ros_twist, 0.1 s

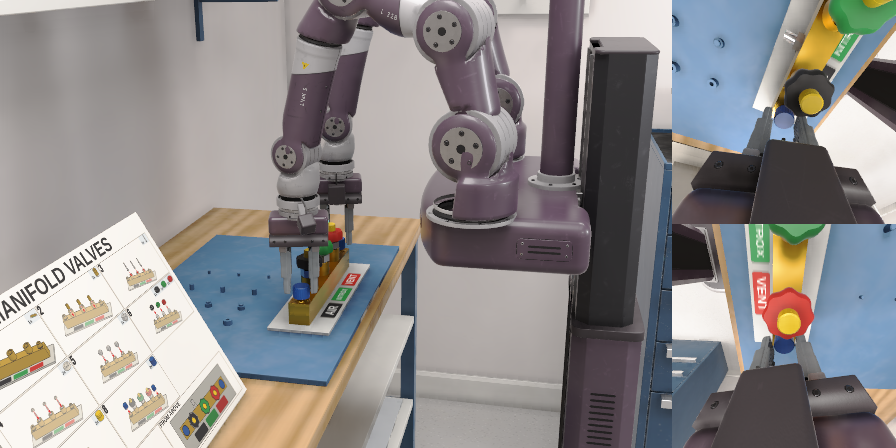R 342 -129 84, 0 0 -100, 97 24 0, 33. L 342 126 84, 0 0 -100, -97 -25 0, 33. Base. Camera -32 1356 590, 23 -93 -30, -97 -24 -2

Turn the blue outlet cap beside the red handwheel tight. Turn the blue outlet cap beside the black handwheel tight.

right_twist: {linear: {x: 0.000, y: 0.000, z: 0.000}, angular: {x: 0.00, y: -0.03, z: 1.18}}
right_gripper: {position: 0.033}
left_twist: {linear: {x: 0.000, y: 0.000, z: 0.000}, angular: {x: 0.00, y: 0.01, z: 1.14}}
left_gripper: {position: 0.033}
cmd_vel: {linear: {x: 0.000, y: 0.000}, angular: {z: 0.00}}
